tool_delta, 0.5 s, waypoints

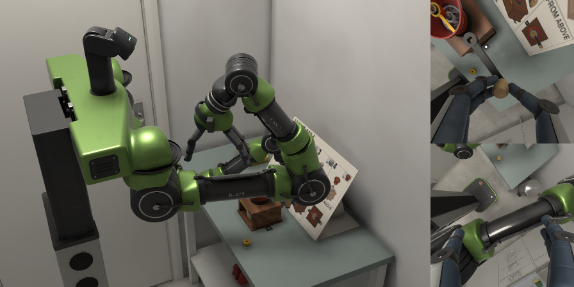R -20 719 1065, 4 100 3, 98 -4 -18, 126, tips 0 -75 146, 12 74 147, -12 74 147. L 207 1123 1396, -5 100 1, 94 5 -34, 15, tips 0 16 144, 12 -15 146, -12 -17 146. Base. Camera 2103, -2 54 84, 100 4 0

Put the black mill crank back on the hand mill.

R500500500500500500500 L549432488502499493486t500477489i500519492m500519492 B500500500
